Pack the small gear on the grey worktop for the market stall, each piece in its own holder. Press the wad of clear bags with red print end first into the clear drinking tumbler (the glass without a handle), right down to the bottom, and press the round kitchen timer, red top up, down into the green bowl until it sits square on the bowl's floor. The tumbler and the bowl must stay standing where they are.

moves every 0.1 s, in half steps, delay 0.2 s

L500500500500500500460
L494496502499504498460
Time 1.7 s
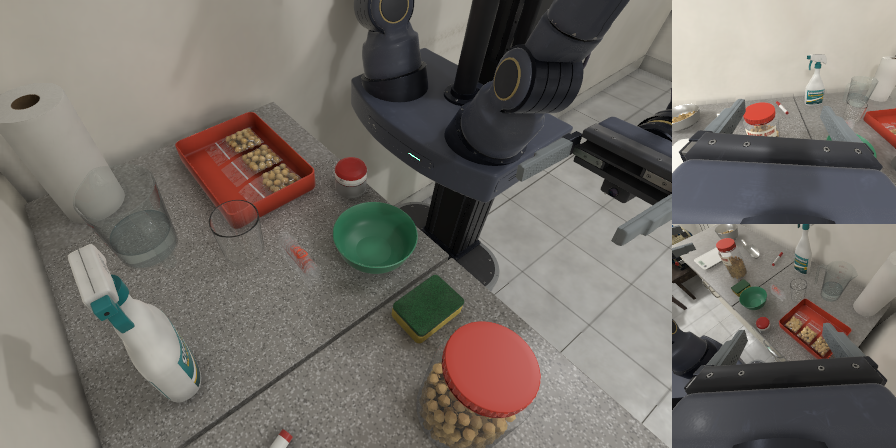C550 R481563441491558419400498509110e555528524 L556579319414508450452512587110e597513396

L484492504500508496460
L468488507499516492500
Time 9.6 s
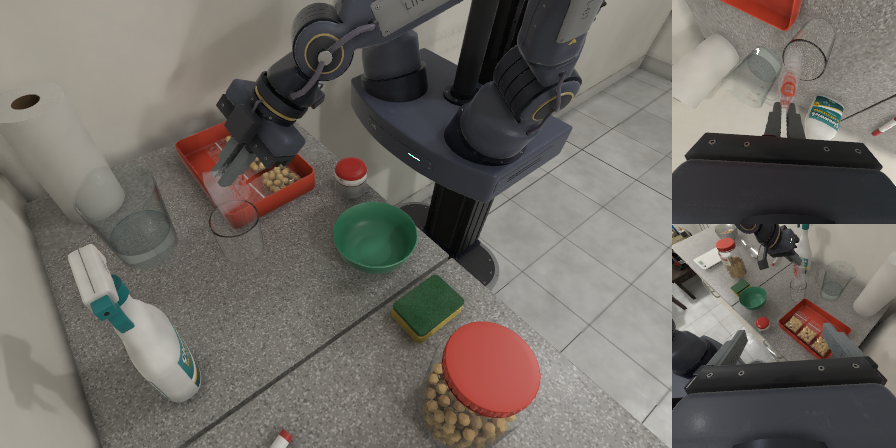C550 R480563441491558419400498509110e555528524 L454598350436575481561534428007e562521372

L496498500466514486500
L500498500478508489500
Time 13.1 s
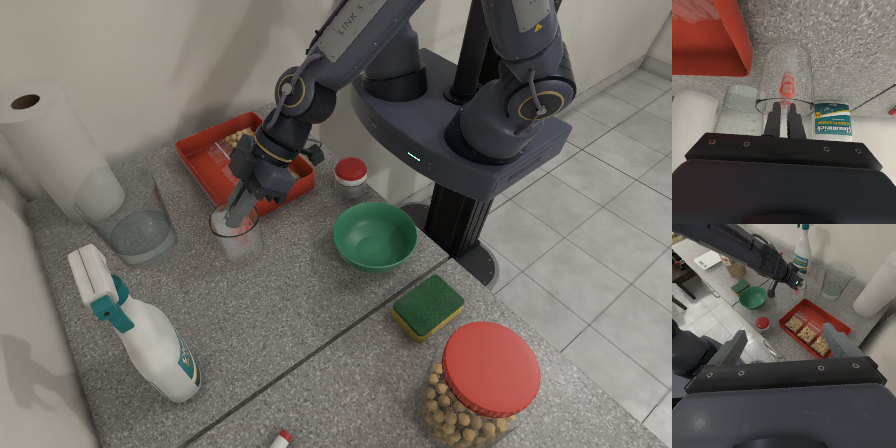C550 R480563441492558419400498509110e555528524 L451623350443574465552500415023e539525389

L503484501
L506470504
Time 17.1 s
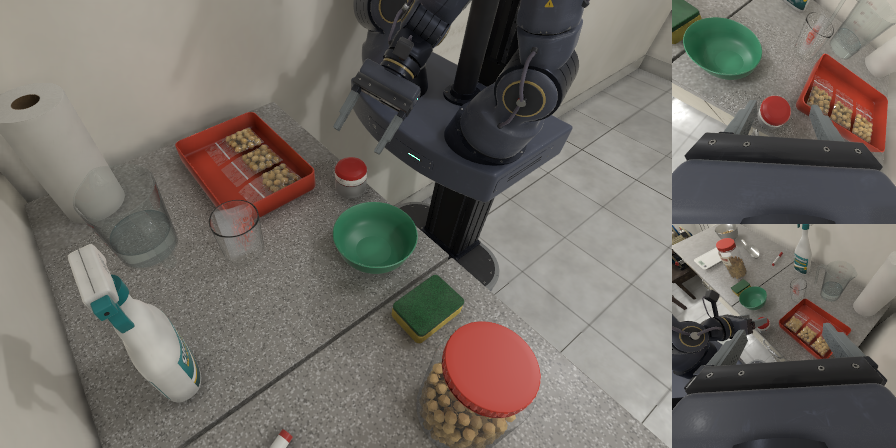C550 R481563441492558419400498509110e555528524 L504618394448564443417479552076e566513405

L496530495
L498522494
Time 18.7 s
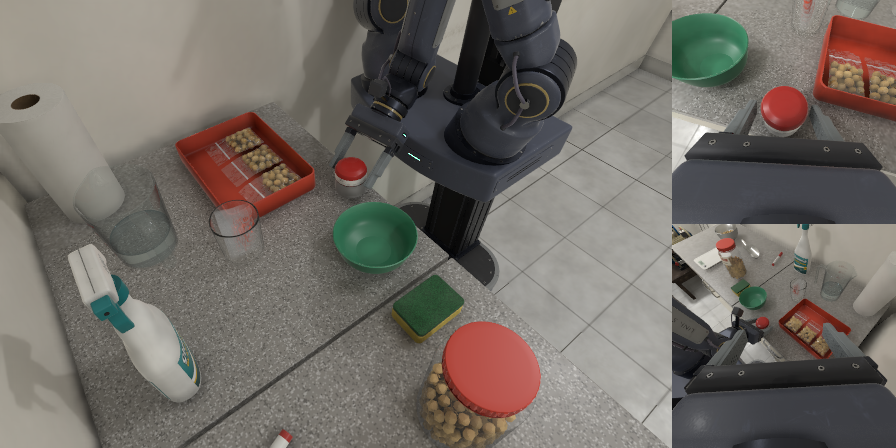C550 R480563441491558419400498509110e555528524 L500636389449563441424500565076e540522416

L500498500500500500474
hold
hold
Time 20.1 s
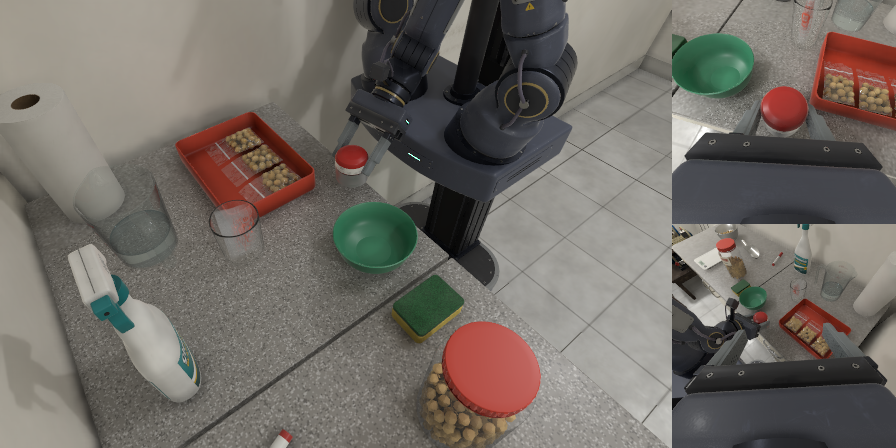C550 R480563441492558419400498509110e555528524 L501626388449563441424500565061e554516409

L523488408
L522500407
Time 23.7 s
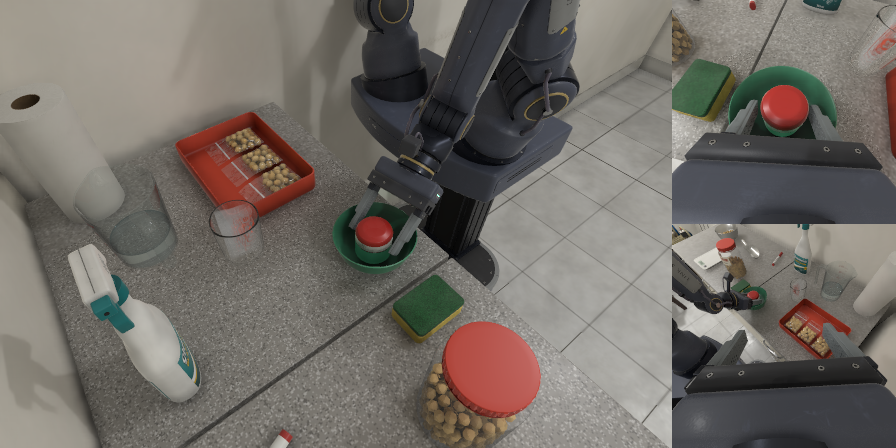C550 R481563441492558419400498509110e555528524 L509635350449563441424500565074e553521380

L514442507
L524426505
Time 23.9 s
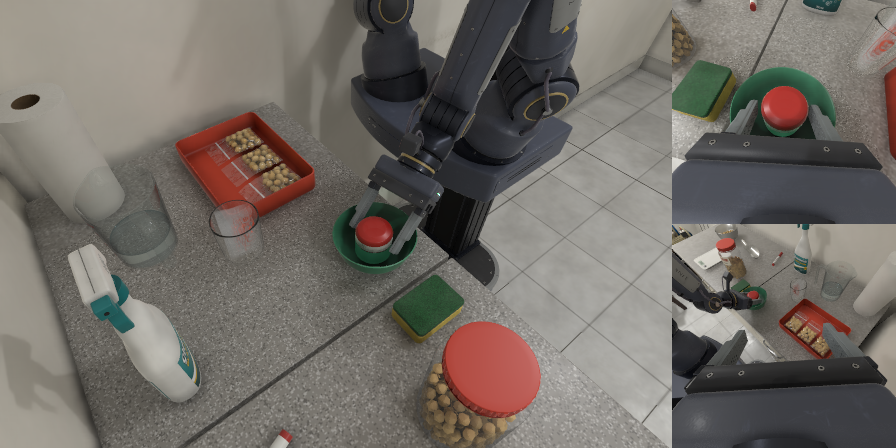C550 R480563441492558419400498509110e555528524 L510632350449563441424500565074e559518382

L536414498
L546416492
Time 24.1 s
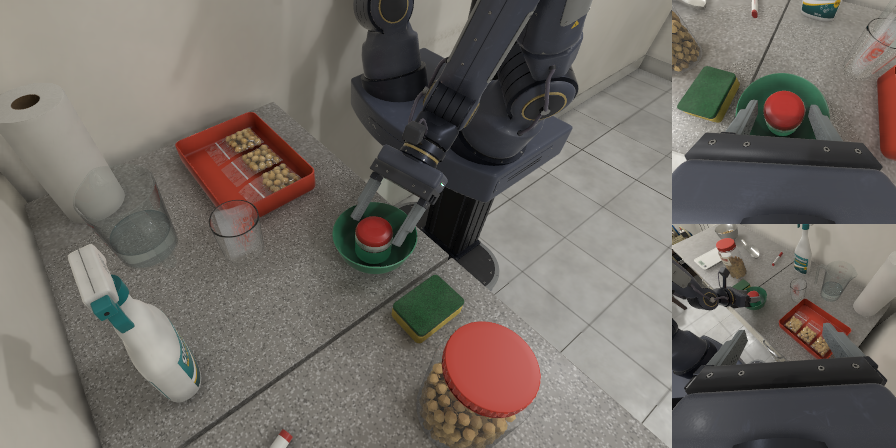C550 R480563441492558419400498509110e555528524 L511626351449563441424500565074e573515384

L549422486
L546436485
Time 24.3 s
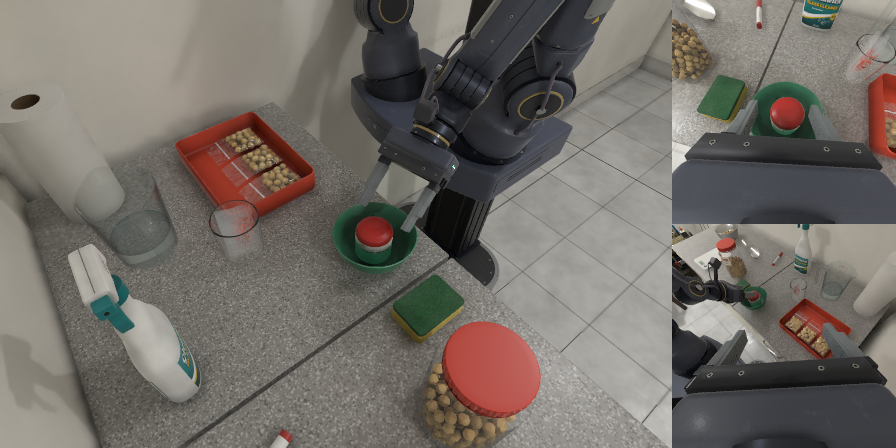C550 R481563441492558419400498509110e555528524 L514619350449563441424500565074e583514385

L536452487
L525468492
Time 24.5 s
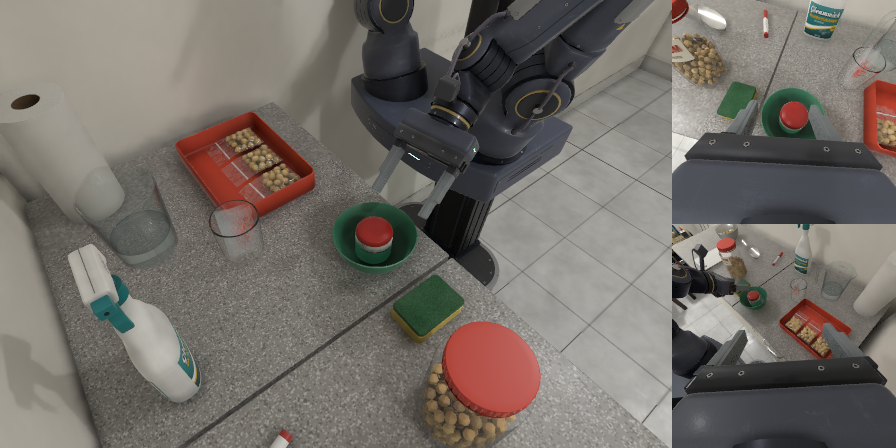C550 R481563441492558419400498509110e555528524 L520610349449563441424499565074e605518383

L511482495e537522495
L504494498
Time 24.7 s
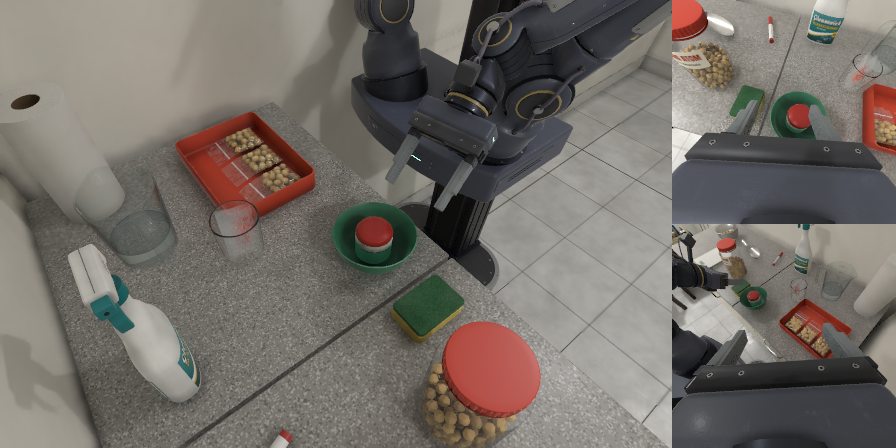C550 R481563441492558419400498509110e555528524 L524605348449563441424499565074e618523382

hold
hold
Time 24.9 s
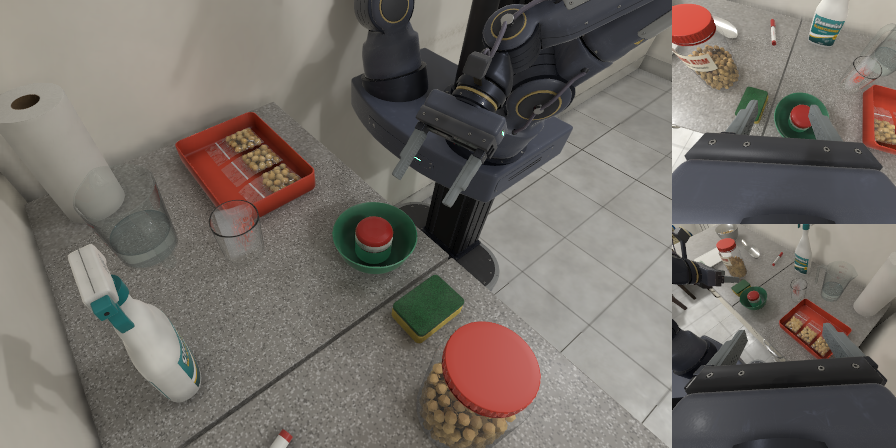C550 R481563441492558419400498509110e555528524 L525603347449563441424500565074e623526382

hold
hold
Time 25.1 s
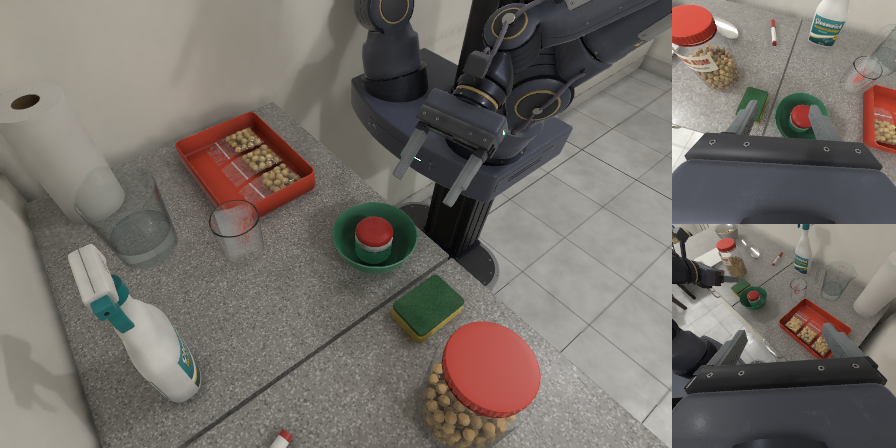C550 R481563441492558419400498509110e555528524 L525603347449563441424500565074e622526382

hold
hold
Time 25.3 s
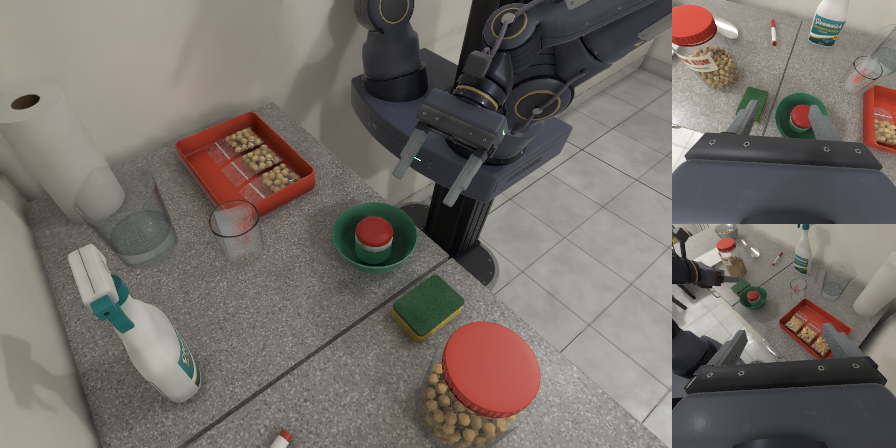C550 R481563441491558419400498509110e555528524 L525603347449563441424500565074e622526382

hold
hold
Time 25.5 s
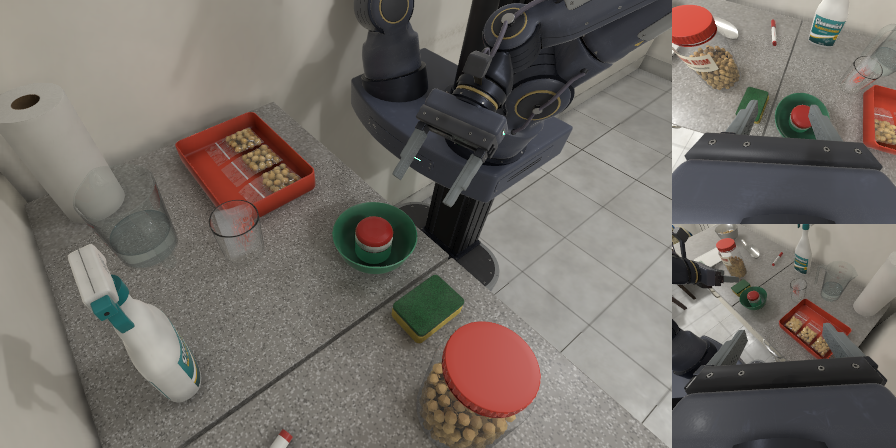C550 R481563441491558419400498509110e555528524 L525603347449563441424500565074e622526382

hold
hold
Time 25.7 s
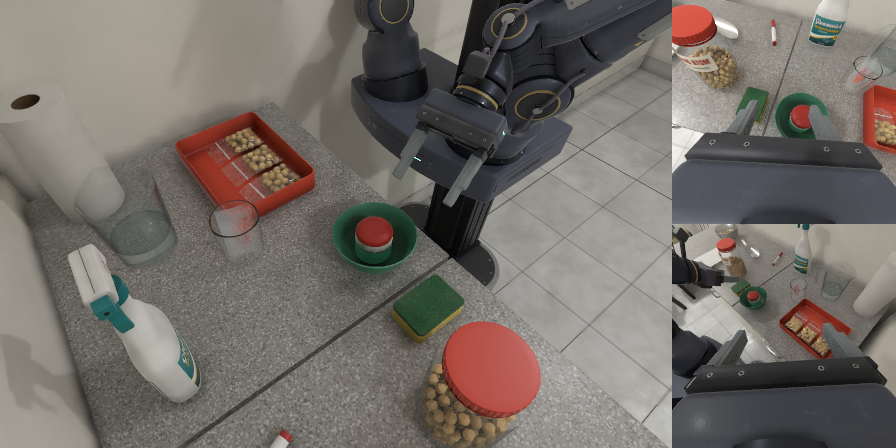C550 R481563441491558419400498509110e555528524 L525603347449563441424500565074e622526382

done
